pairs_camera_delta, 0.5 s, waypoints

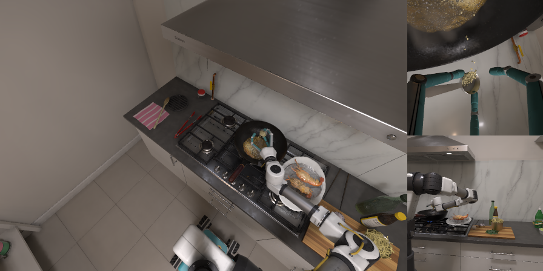R 345 -10 1039, 4 -65 76, -64 -59 -48, 52, tips 0 -30 200, 33 19 199, -26 13 199. Base. Camera 1075, 0 -54 -84

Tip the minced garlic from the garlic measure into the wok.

position x=+2 y=+3 z=+2 rotation rx=+4.5 ry=+16.5 rz=-17.3 grip=-15 thumb thumb_x=+0 thumb_y=+3 thumb_z=-1 index index_x=+0 index_y=+0 index_z=+0 middle middle_x=+3 middle_y=-4 middle_z=-1 | base forward=+0 left=+0 turn_left=+0.0
